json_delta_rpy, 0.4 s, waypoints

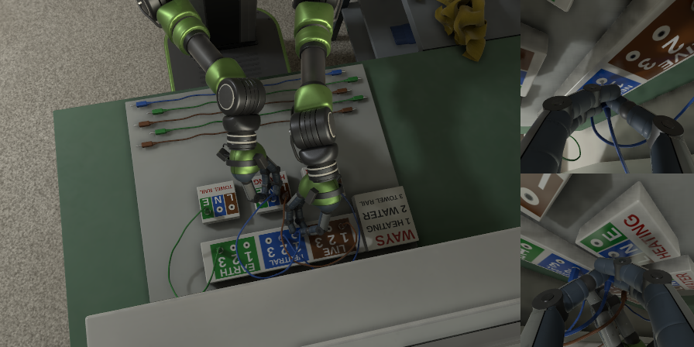R 692 -14 71, 51 34 -79, -74 64 -20, 0, tips 0 -6 143, 12 -4 141, -12 11 146. L 782 37 71, 49 -37 -79, 79 57 22, 0, tips 0 7 144, 12 5 140, -12 -11 146. Base. Camera 899 -114 992, -27 9 -96, 20 98 4

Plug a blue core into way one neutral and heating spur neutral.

{"right": {"position": {"x": -0.3, "y": 1.3, "z": -14.3}, "rotation": {"roll": -0.1, "pitch": 0.1, "yaw": 0.0}, "thumb": {"thumb_x": 0.0, "thumb_y": 28.4, "thumb_z": -18.4}, "index": {"index_x": 0.0, "index_y": -15.8, "index_z": -10.9}, "middle": {"middle_x": 0.0, "middle_y": -35.3, "middle_z": -23.9}}, "left": {"position": {"x": 0.8, "y": -0.4, "z": -13.9}, "rotation": {"roll": 0.0, "pitch": 0.1, "yaw": 0.0}, "thumb": {"thumb_x": 0.0, "thumb_y": -29.1, "thumb_z": -18.7}, "index": {"index_x": 0.0, "index_y": 15.0, "index_z": -9.6}, "middle": {"middle_x": 0.0, "middle_y": 35.5, "middle_z": -23.5}}, "base": {"forward": -0.1, "left": 0.0, "turn_left": 0.0}}
